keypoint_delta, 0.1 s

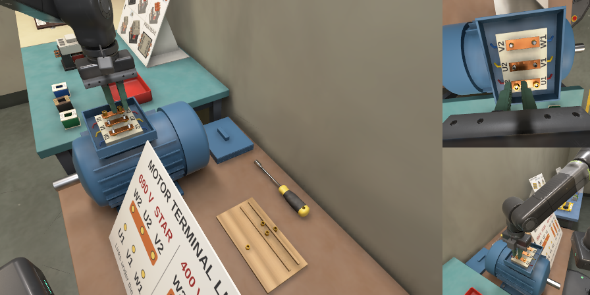R -244 373 524, 0 100 0, -87 0 -50, 16. Base. Camera 629, 1 70 71, 100 -1 0

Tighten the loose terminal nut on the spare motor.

R499500501488500512513500486 B500500500
